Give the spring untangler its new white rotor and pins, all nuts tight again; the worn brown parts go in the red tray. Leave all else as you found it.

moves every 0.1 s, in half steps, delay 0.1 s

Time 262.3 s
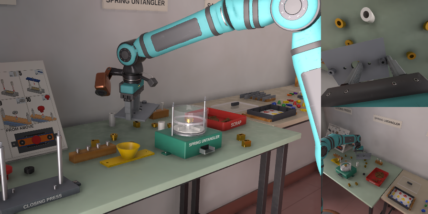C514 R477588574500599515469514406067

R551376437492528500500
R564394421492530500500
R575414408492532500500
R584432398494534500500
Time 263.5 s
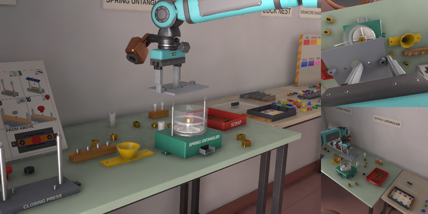C514 R509560534501600503430503429067

R531526460495508503500
hold
hold
hold
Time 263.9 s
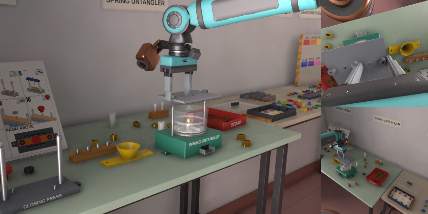C514 R515564525500600500425500433067

hold
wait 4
R502500500
R500504500
R500508500
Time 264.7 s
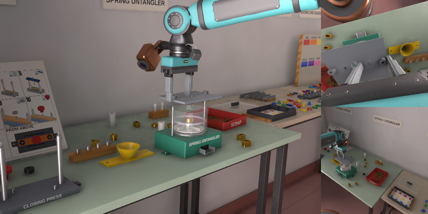C514 R515564525500600500425500434067

R500510500
R502510499
R502512499
R502512499
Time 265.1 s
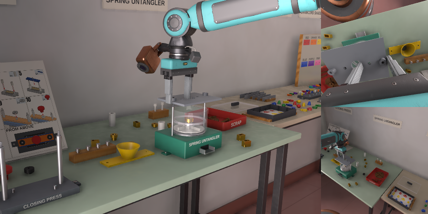C514 R515566525500600500425500434067

R502512500
R502512500
R502512500
R502512499
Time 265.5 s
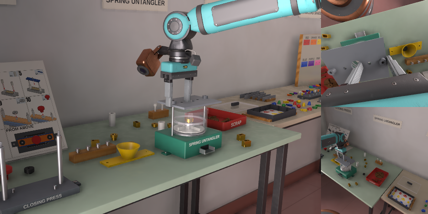C514 R515568525500600500425500434067

R502512499
R502494500
hold
hold
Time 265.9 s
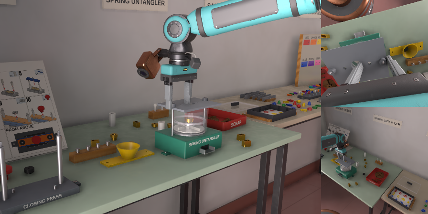C514 R515570525500600500425500434067

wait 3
R502498499
R500500500
hold
R500498498
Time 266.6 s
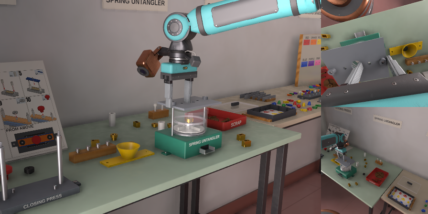C514 R515569525500600500425500434067

R502498499
hold
R504498499
hold
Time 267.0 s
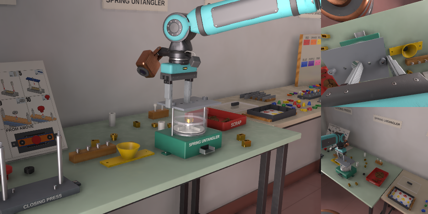C514 R515569525500600500425500434067

hold
R502496500
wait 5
R502500499
R502502499
R502506499
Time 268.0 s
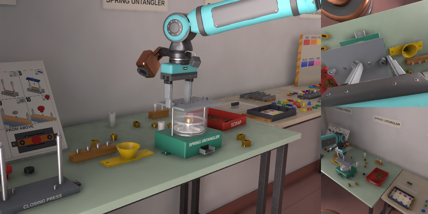C514 R515569525500600500425500434067

R502508500
R502510500
R502510500
R502512499500500500500
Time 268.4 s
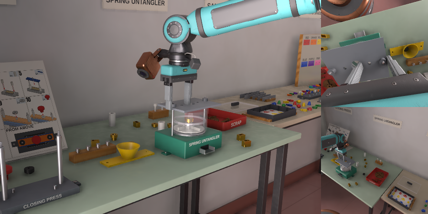C514 R515570525500600500425500434067

R502514499
R500514498
R502508500
hold
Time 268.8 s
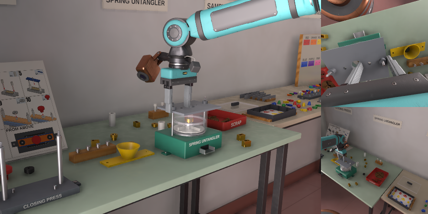C514 R515573525500600500425500434067

hold
R502498500500500500515
hold
hold
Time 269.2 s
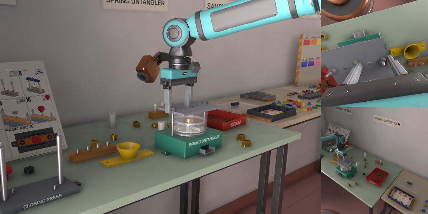C514 R515573525500600500425500434073

R502498499
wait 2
R502480499
R502460500
R502438500
R500428502
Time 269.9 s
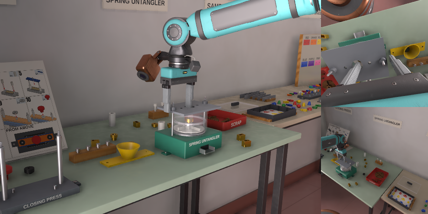C514 R515571525500600500425500434082

R488434515500494500500
R471446534500486500500
R447466561500472500500
R427482584500460500460
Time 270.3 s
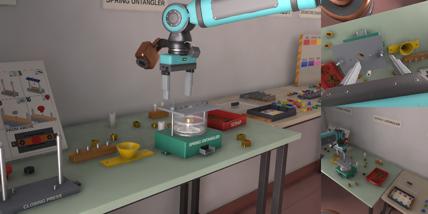C514 R514561527500600500427500432082

R412494599500446500460
R406500610500438500460
R403504611500430500479
R403506613500426500500
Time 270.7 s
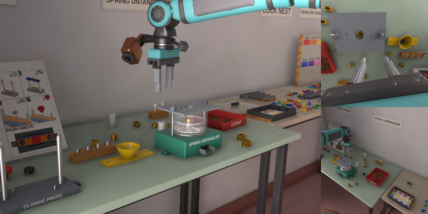C514 R502560540500600500445500417042

R405510614500422502500
R405514614500418502500
R405518614500416502500
R405524614502416500500
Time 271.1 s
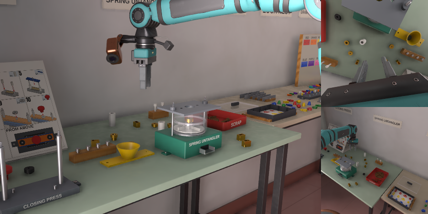C514 R487561557500600500481500402040

R405530612502416500500
R406538610502420500500
R409550607500422500500
R414562600500428500500
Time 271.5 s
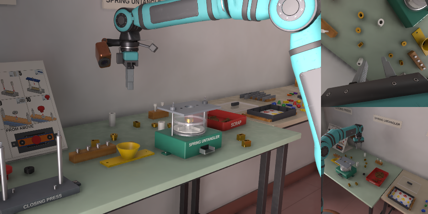C514 R472565574500600500524500403040

R424580588500434500500
R437592575500444502500
R457592553500456502500
R475580533501468502500
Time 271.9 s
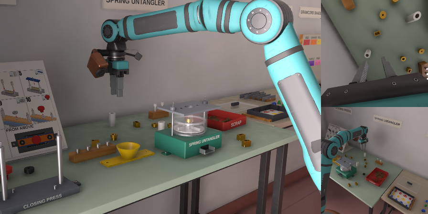C514 R460576588500600500557499418040

R488552515
R497528505502490500500
hold
hold
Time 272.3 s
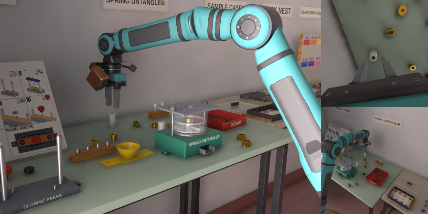C514 R456587592500600500568500426040

hold
hold
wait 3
R500512500
R500528502
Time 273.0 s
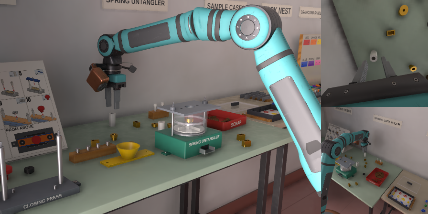C514 R456587592500600500568500427040

R499544504
R499550504
R500546502
R502540500
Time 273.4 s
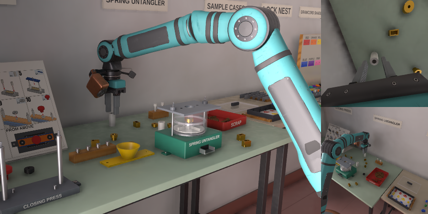C514 R456593593500600500568500427040

R502528499
hold
hold
hold
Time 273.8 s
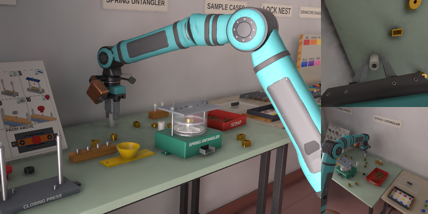C514 R456598593500600500568500427040

hold
R502498500500500500479
hold
hold
R502496500
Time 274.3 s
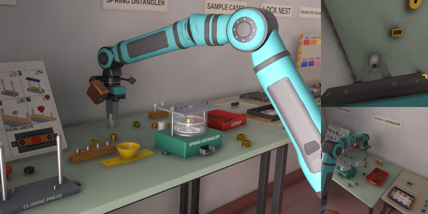C514 R456598593500600500568500427026

hold
R502496500500500500494
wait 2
R502488499
R503480497
R512478485
R526484470
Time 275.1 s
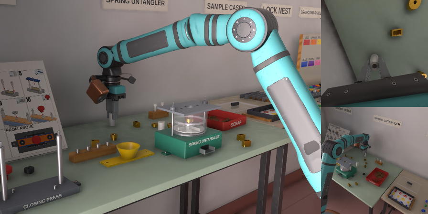C514 R456598593500600500568500427023

R545490447
R560494429
R571494417
R574496412
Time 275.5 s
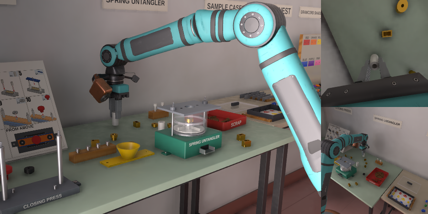C514 R459596588500600500568500427023

R566498420
R554500433
R536508456
R521516476
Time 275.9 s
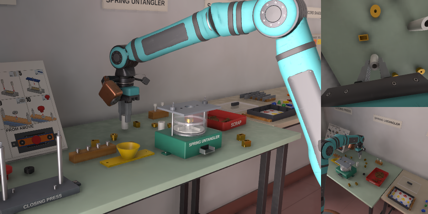C514 R470596575500600501568500427023

R511516490
hold
hold
hold
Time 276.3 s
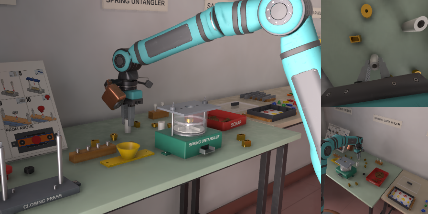C514 R473598572500600500568500427023

hold
R502498500500500502516
hold
hold
R502496500500500500500
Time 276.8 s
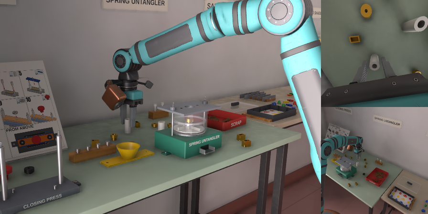C514 R473598572500600500568500427039

hold
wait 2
R502462499
R503430503
R512410519
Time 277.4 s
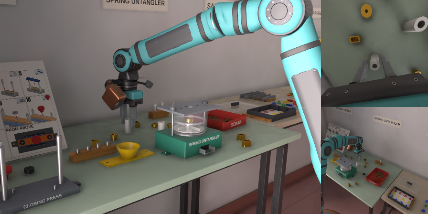C514 R473598572500600500568500427039

R522412545
R537432580500502500500
R548450609500502500484
R559466631
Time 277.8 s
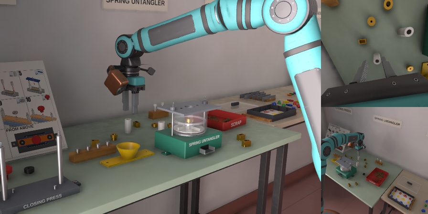C514 R475585577500600500568500427039

R564478638500502500500
R566484643
R566490643500504500500
R566494643
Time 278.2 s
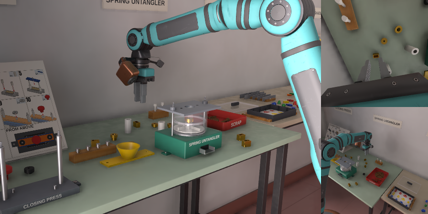C514 R482582594500600500567500426023

R564496638
R556498620
R544498594
R528496561
